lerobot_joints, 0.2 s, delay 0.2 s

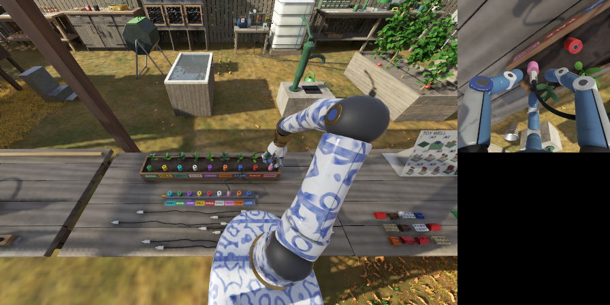R joints 30 32 24 111 -20 40 -22, 488 -86 161, 1 0 -100, 89 45 1, 39, tips 0 -27 147, 24 14 147, -24 14 146. Torso joints 588. Base. Head 0 51. Camera 16 151 826, 63 0 -78, 0 -100 0
{"j1.pos": 30.4, "j2.pos": 32.3, "j3.pos": 23.8, "j4.pos": 110.6, "j5.pos": -19.6, "j6.pos": 40.3, "j7.pos": -21.8, "grip.pos": 27, "thumb_x.pos": 0.0, "thumb_y.pos": -27.3, "thumb_z.pos": 146.9, "index_x.pos": 23.8, "index_y.pos": 13.8, "index_z.pos": 146.6, "middle_x.pos": -24.0, "middle_y.pos": 13.8, "middle_z.pos": 146.5, "t1.pos": 587.6, "forward.pos": 0.0, "left.pos": 0.0, "turn_left.pos": 0.0, "pan.pos": -0.3, "tilt.pos": 51.1}

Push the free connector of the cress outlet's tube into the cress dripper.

{"j1.pos": 30.5, "j2.pos": 32.6, "j3.pos": 23.7, "j4.pos": 110.6, "j5.pos": -19.7, "j6.pos": 40.1, "j7.pos": -21.8, "grip.pos": 20, "thumb_x.pos": 0.0, "thumb_y.pos": -21.3, "thumb_z.pos": 147.0, "index_x.pos": 19.8, "index_y.pos": 10.8, "index_z.pos": 146.6, "middle_x.pos": -20.0, "middle_y.pos": 11.8, "middle_z.pos": 146.5, "t1.pos": 587.5, "forward.pos": 0.0, "left.pos": -0.1, "turn_left.pos": 0.0, "pan.pos": -0.2, "tilt.pos": 51.1}
